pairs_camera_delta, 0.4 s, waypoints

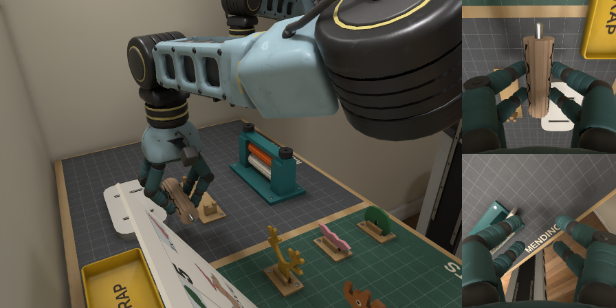R 30 -138 842, 3 89 46, 29 -45 85, 37, tips 18 -27 131, 19 27 131, -19 26 131, -19 -26 131. L -85 70 556, 4 88 47, -89 24 -38, 22, tips 18 19 129, 19 -20 130, -19 -19 130, -19 19 130. Base. Camera 411, -3 -89 -46

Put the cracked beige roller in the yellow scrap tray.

R: position x=+0 y=+0 z=+0 grip=-1 thumb thumb_x=+0 thumb_y=+0 thumb_z=+0 index index_x=+0 index_y=+0 index_z=+0 middle middle_x=+0 middle_y=-1 middle_z=+0 ring ring_x=+0 ring_y=+1 ring_z=-1 | L: position x=-56 y=+63 z=-95 rotation rx=-0.4 ry=-0.5 rz=+0.0 grip=-15 thumb thumb_x=+0 thumb_y=-28 thumb_z=-15 index index_x=+0 index_y=+43 index_z=-29 middle middle_x=+0 middle_y=+43 middle_z=-30 ring ring_x=+0 ring_y=-42 ring_z=-29 | base forward=+0 left=+0 turn_left=+0.0
